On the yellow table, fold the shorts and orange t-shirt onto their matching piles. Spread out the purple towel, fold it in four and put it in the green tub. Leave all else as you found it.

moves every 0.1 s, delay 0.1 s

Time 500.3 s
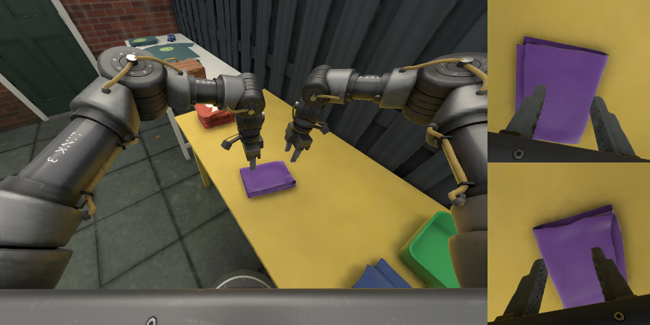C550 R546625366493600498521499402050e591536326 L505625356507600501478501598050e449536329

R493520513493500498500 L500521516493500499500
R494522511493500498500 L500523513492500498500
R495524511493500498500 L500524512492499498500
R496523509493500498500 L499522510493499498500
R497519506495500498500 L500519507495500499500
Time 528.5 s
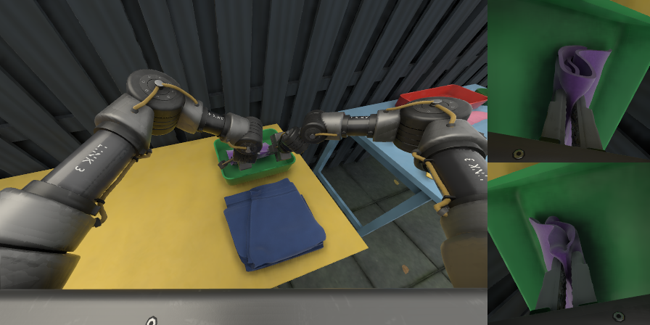C550 R529637385473580553525559423008e599555325 L494637374491580559475441577008e452544329

R501504495500500499500 L501504495499499500500
R502504496499500499500 L502504495
R501504496 L502504495
R501505496 L501505495499500500500
R501504496 L501504496
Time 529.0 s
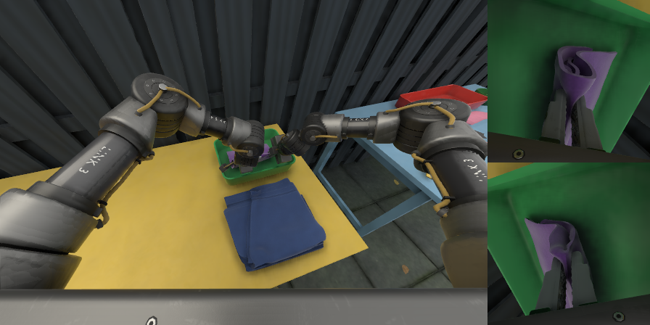C550 R529640383474581552526558423008e600556324 L495639371490581558475442577008e453546329

hold
R501501499499500500500
hold
hold
R498496503 L499496503499500499500
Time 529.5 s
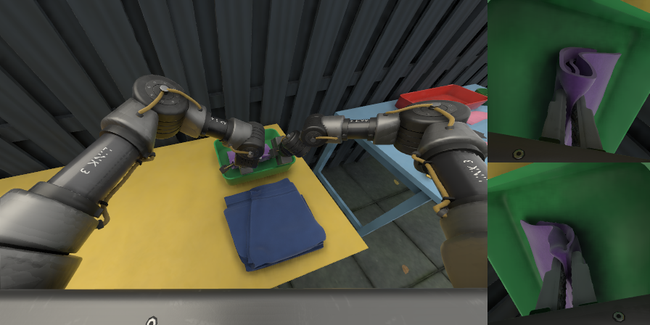C550 R530641382474582551526557422008e600556324 L495640371490581557475442578008e454547329

R497491506499500499500 L497491507498500499500
R496484510496500498500 L495485511496500498500
R494479511494500498500 L495481512495500498500
R495475512493500498500e482476506 L496476511493501497500e486480501
R496473508492500497500 L497473509491500497500e486476499
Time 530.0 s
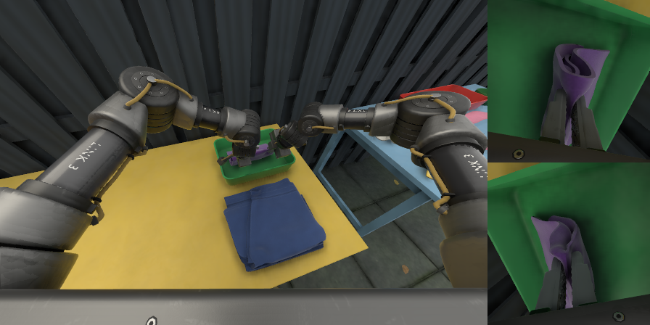C550 R528634386475585547526553419008e597552326 L494634375492584553474447581008e450543329

R499470503490501496500 L498470504489500496500
R499468498488500496500 L500469499488500496500
R501467496487500496500 L501467496487500496500
R501467494486500495500 L501468494486500496500
R503470492485500495500 L502470492485500495500
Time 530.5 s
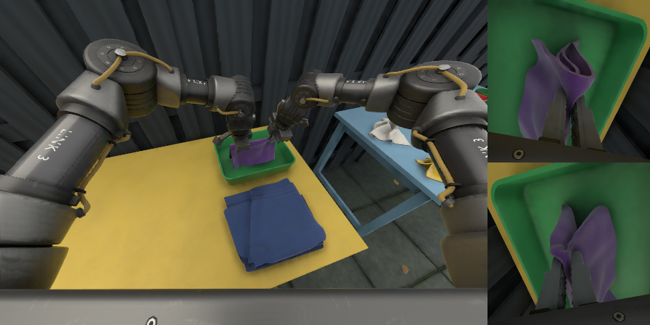C550 R528619386481593532529536411008e588540328 L494620376498593536471464589008e444533329

R503474490485500495500 L503473490485500495500
R504478486484500495500 L504477486485500495500
R506482482484500494500 L506481482485500495500
R507487478484500495500e477482499 L507487479485500495500e502490497
R507492477485500495500e477482498 L507492478484500495500e504490497
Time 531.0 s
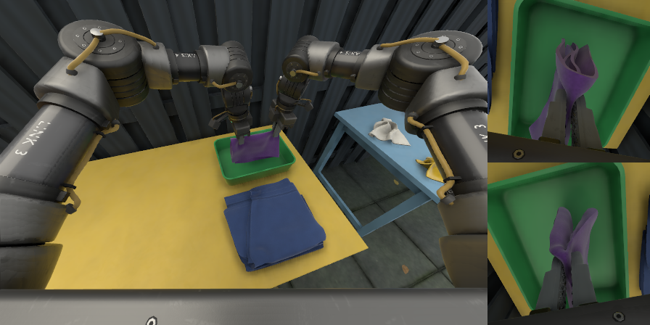C550 R530608380489599508531511405008e577529328 L496608369506599513469490595008e442526328

R506498479486500495500e476487499 L506499479485500496500e504497499
R506505483487500495500e475495500 L505506482487500496500e502505502
R504509488489500496500e479502502 L504510487490500497500e502510502
R503509492492500498500e485505502 L503509492492500497500
R501506495495500499500 L502505496
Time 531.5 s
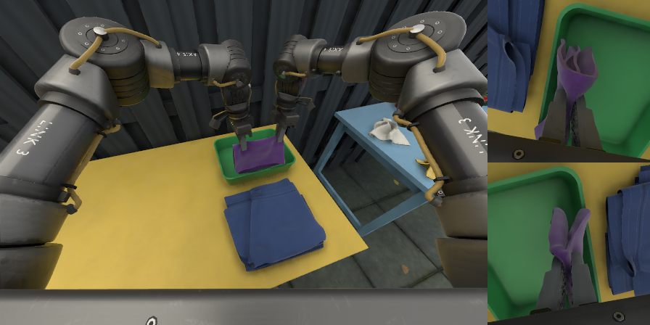C550 R532609372495599487531489405008e568524328 L498609361512599492469511595008e443526327

hold
hold
L500500499499500500500
hold
hold
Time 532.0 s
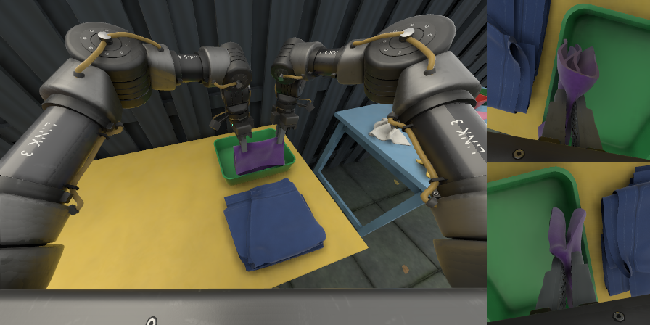C550 R533610371496599485531487406008e566525328 L499610360513599490470514594008e443527328

hold
hold
hold
hold
hold
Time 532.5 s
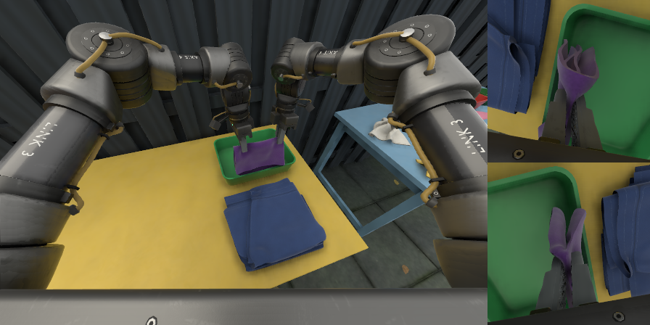C550 R533610371496599485531487406008e566525328 L499610360513599489469514594008e443527328

hold
hold
hold
hold
hold
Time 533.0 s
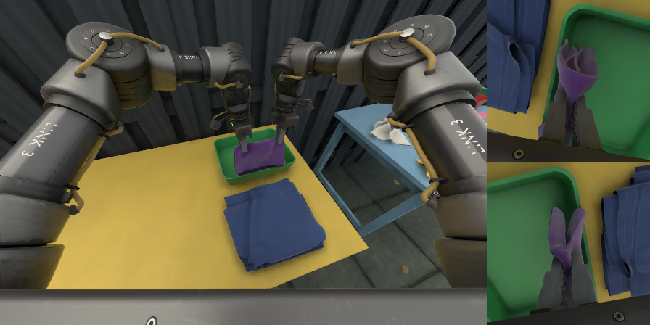C550 R533610371496599485531487406008e566525328 L499610360513599489469514594008e443527328

hold
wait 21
R501502498498500499500 L500501499
R501504497 L500503498
R501507496498500499500 L501506497499501499500
R502508496 L501508496498501499500
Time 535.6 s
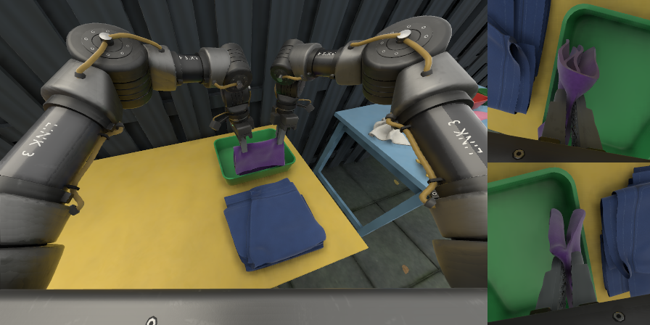C550 R533610371496599484531486406008e565526328 L499610360513599489469514594008e443528328

R502511497498500499500 L501511497
R501512499 L500513498
R499514502 L499515501
R499515504 L498515505
R498514508 L497513509500500500500
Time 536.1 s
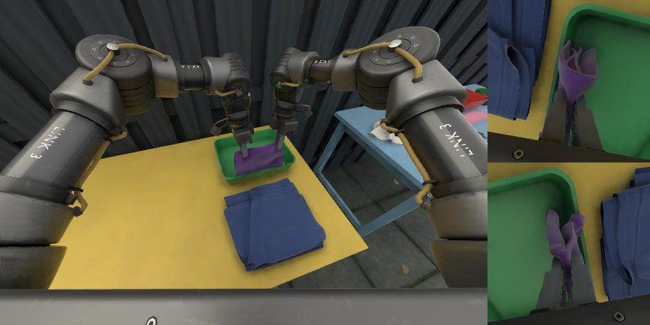C550 R533616370497598482530484406008e564529329 L499616359513598488470516594008e443532329

R497510511501501501500 L497510511501500500500
R495507513502501502500 L496507514503500500500
R495505515504501502500 L495505516504500500500
R495505516505501502500 L494504517505500501500
R494505517505500502500 L494505518506500501500
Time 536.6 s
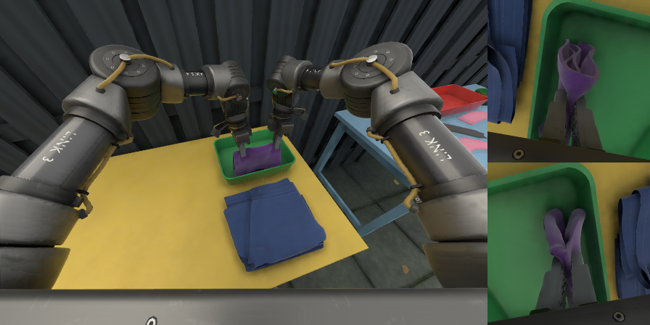C550 R532621376495599485530487405008e560535330 L497621365513599491470512595008e444535329

R495506516505500502500 L495506517506501501500
R495507516505500502500 L495507516505501501500
R495508515505501502500 L494507515505500501500
R495509515504501502500 L495508515505500501500
R495509515504501501500 L495509515505500501500
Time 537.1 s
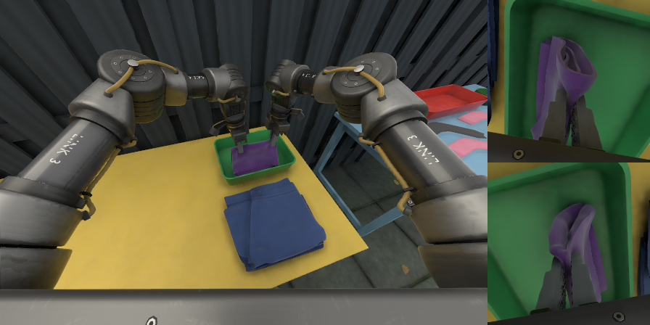C550 R529624383492599493530496405008e557539331 L494624373511599499471504596008e446537329

R495510514504500501500 L496511515504501502500
R496511514505500501500 L495511515504501502500
R496511514505501501500 L496511514504500501500
R496512514504501501500 L496511513504500501500
R496512513504501501500 L496512513504500501500
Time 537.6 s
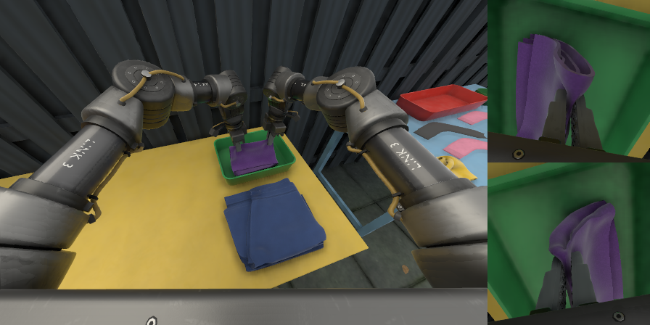C550 R527629390490599499529502404008e552545331 L492629380509599505471498596008e448541329

R495512513504500501500 L496512513504501501500
R497513512504500501500 L496513512504501501500
R496514512504500501500 L497513512504500501500
R497514512504501501500 L496514511504500501500
R497514511503501501500 L497514511504500501500
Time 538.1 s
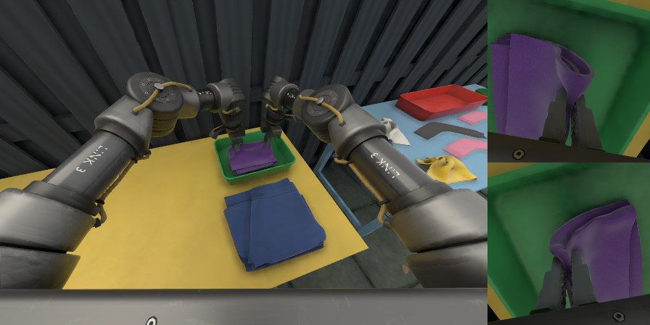C550 R525636396488599504529508404008e547553330 L490635386508599511472492596008e451547329

R497514510503500501500 L497513510
R497514509 L497513508502500501500
R497512508502500501500 L498512507
R498510506 L499511506502500501500
R498507504502500501500e496511497 L499509505
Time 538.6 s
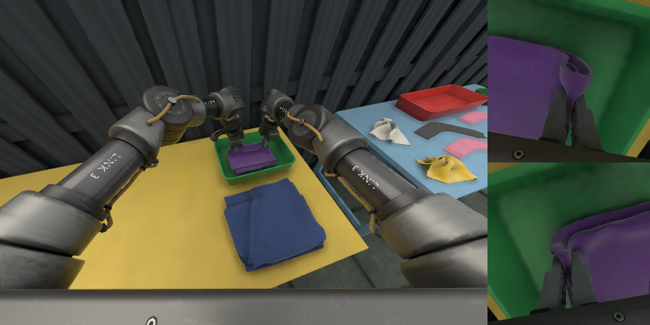C550 R524642400487599507528511405008e541562328 L489642391507599514472489595008e455553329

R499506502e502502500 L499507504503500500500
R498505501502500501500e510492503 L499506502
Re510490504
hold
hold
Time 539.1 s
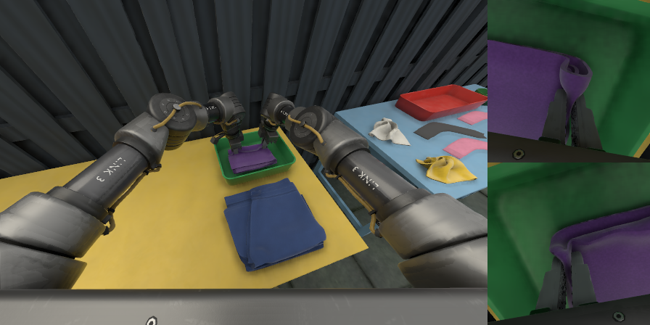C550 R523645401486599509528513405008e543562329 L488646392507598516472486595008e456556329

hold
R500500501501501500500
R500500501501501500537 L500500501500500501537
hold
hold
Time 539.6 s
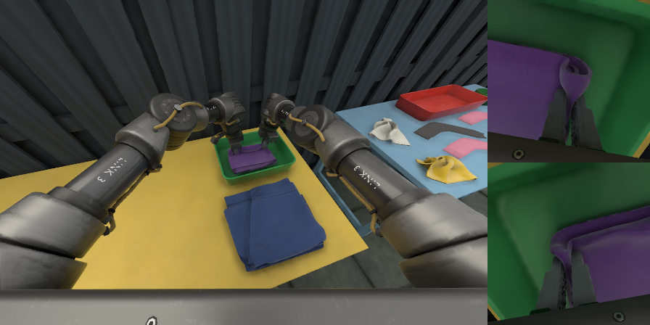C550 R523645401486599510527513405008e544562329 L488646392506599516472486595008e456556328

hold
hold
hold
hold
hold
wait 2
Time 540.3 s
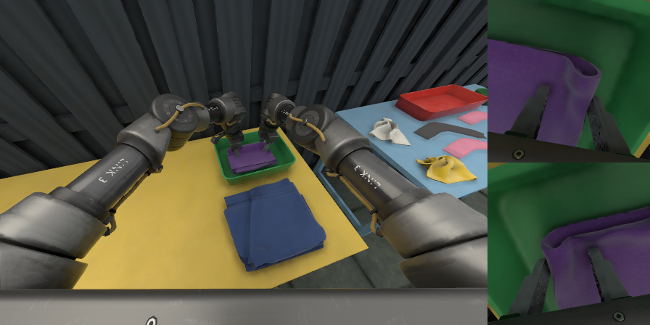C550 R523645402486598510527514405045e544562329 L488646393506598516472486595045e457556328

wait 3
R499496502501499500500 L499496501501500500500
R499492505502499500500 L498491503502500500500
R498486508503499501500 L497485504504500501500
R498481508504500501500 L497481503504500501500
R501475505504500501500 L496475501504500501500
R503470502504500500500 L496470499503500501500
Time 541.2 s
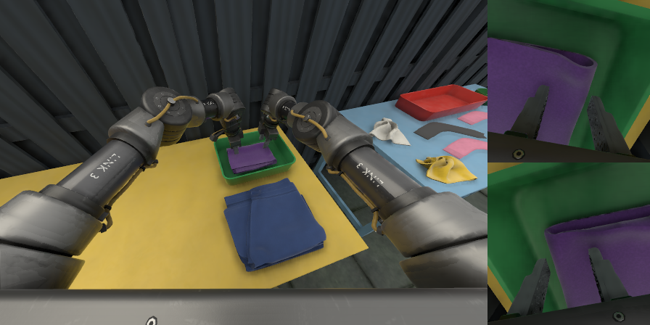C550 R522641404485598514528517406045e545559329 L488641394505598520473482594045e453552329

R505466500503500500500 L494466496502500502500
R506465498502501500500 L494465494501500502500
R507468497501501500500 L492468494
R507471497501501499500 L492471493500501501500
R508473495 L491473492500502502500
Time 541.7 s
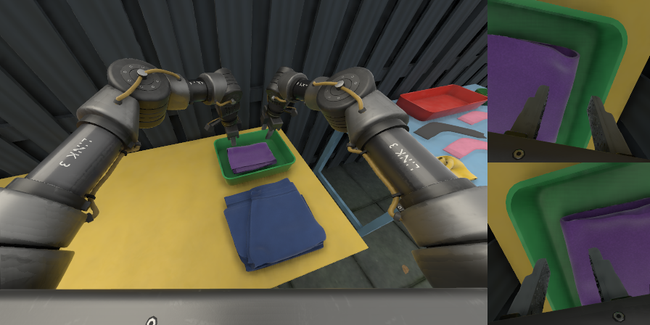C550 R525625404485597519527522406045e554543331 L485625392503597524473478594045e446539330

R509474493500500498500 L491474490500503502500
R511474490500499498500 L490475487499503502500
R512475487501499498500 L489476485499504502500
R514476484501498498500 L489476485499505502500
R515477482500498498500 L488477483499506502500
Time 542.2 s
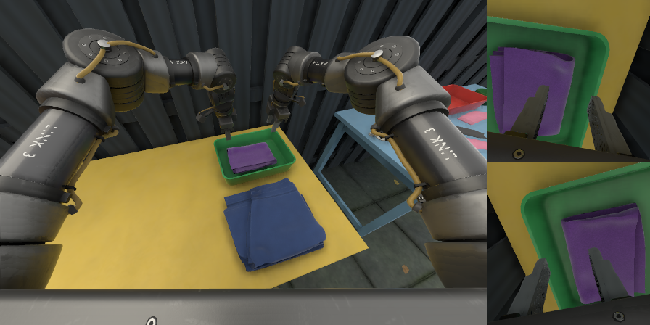C550 R529612400488597520528523407045e563531330 L480612387501597524478477595045e438528328

R516477480500497498500 L488477481499507502500
R517478478500497497500 L486478479499508503500
R517479475500496497500 L485480478499509503500e480477491
R518480473500496497500e531481488 L485481476499509503500
R520482470500496497500 L485482475499510503500
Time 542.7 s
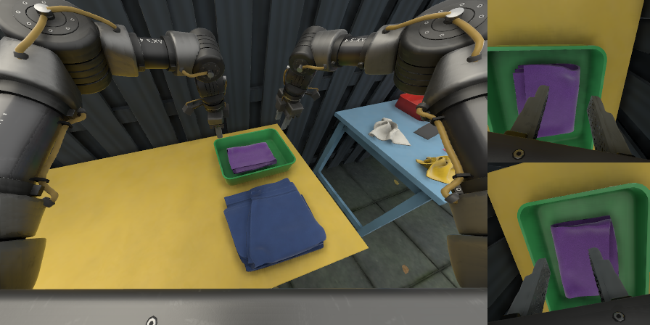C550 R537602390491597521534522409045e577518325 L474602378500597523491477597045e428518325

R521483469500495497500 L484483473499511504500
R521485468500495496500 L484485473499511504500
R521487468500495496500 L484487473499511503500
R519490470500496497500 L485489475498510503500
R517492473499496497500 L486492477498509503500
